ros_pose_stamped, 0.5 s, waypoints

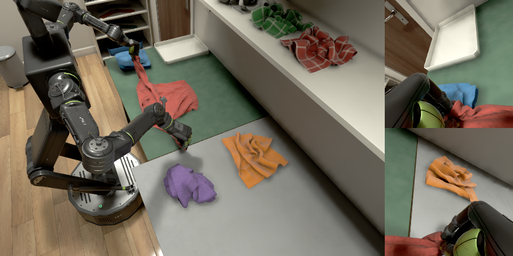R 415 -405 902, 0 0 -100, 87 -50 0, 0, tips 16 37 123, 21 51 125, 3 46 124, -13 47 122, -28 49 109. L 423 319 899, -1 0 -100, -88 -48 1, 0, tips 15 -31 124, 22 -45 124, 3 -44 124, -12 -46 122, -27 -88 110. Base. Camera 151 -1047 1803, 28 59 -76, 90 -43 0
right_pose: {position: {x: 0.4152, y: -0.4048, z: 0.9019}, orientation: {x: 0.865, y: 0.501, z: 0.002, w: 0.001}}
right_gripper: {position: 0.0000}
right_thumb: {thumb_x: 0.0157, thumb_y: 0.0374, thumb_z: 0.1229}
right_index: {index_x: 0.0205, index_y: 0.0513, index_z: 0.1250}
right_middle: {middle_x: 0.0027, middle_y: 0.0455, middle_z: 0.1245}
right_ring: {ring_x: -0.0127, ring_y: 0.0470, ring_z: 0.1217}
right_little: {little_x: -0.0280, little_y: 0.0493, little_z: 0.1094}
left_pose: {position: {x: 0.4234, y: 0.3190, z: 0.8985}, orientation: {x: 0.861, y: -0.509, z: -0.004, w: 0.003}}
left_gripper: {position: 0.0000}
left_thumb: {thumb_x: 0.0150, thumb_y: -0.0308, thumb_z: 0.1235}
left_index: {index_x: 0.0215, index_y: -0.0452, index_z: 0.1239}
left_middle: {middle_x: 0.0035, middle_y: -0.0437, middle_z: 0.1239}
left_ring: {ring_x: -0.0125, ring_y: -0.0464, ring_z: 0.1219}
left_little: {little_x: -0.0273, little_y: -0.0877, little_z: 0.1097}
base: {forward: 0.0000, left: 0.0000, turn_left: 0.000}

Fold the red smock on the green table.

right_pose: {position: {x: 0.3966, y: -0.4064, z: 0.9008}, orientation: {x: 0.869, y: 0.495, z: 0.002, w: 0.001}}
right_thumb: {thumb_x: 0.0179, thumb_y: 0.0584, thumb_z: 0.1139}
right_index: {index_x: 0.0197, index_y: 0.0387, index_z: 0.1195}
right_middle: {middle_x: 0.0044, middle_y: 0.0399, middle_z: 0.1213}
right_ring: {ring_x: -0.0127, ring_y: 0.0469, ring_z: 0.1217}
right_little: {little_x: -0.0277, little_y: 0.0499, little_z: 0.1094}
left_pose: {position: {x: 0.4071, y: 0.3197, z: 0.8968}, orientation: {x: 0.864, y: -0.504, z: -0.004, w: 0.004}}
left_thumb: {thumb_x: 0.0172, thumb_y: -0.0522, thumb_z: 0.1162}
left_index: {index_x: 0.0192, index_y: -0.0338, index_z: 0.1185}
left_middle: {middle_x: 0.0044, middle_y: -0.0400, middle_z: 0.1218}
left_ring: {ring_x: -0.0125, ring_y: -0.0466, ring_z: 0.1219}
left_little: {little_x: -0.0271, little_y: -0.0889, little_z: 0.1097}
base: {forward: -0.0002, left: -0.0001, turn_left: 0.000}
